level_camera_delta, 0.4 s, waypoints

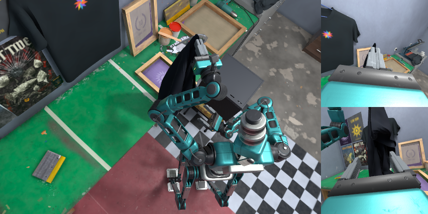R 392 1053 442, -81 -42 41, 45 0 89, 84. L 232 606 544, -23 0 97, 97 0 23, 2. Camera 1319, 12 91 40, 99 -14 0

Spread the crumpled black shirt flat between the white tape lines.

R451456529499499500500 L500500500500500500498
